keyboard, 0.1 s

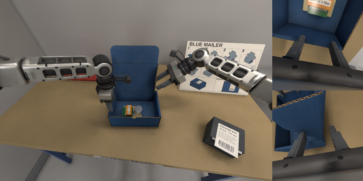R 109 368 411, -75 66 0, 1 0 100, 53. L -116 419 322, -1 100 0, -1 0 -100, 57. Base. Head 0 46. Camera 526, 0 72 70, 100 0 0

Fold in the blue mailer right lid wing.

R> a7 f1 w3 j3 x8
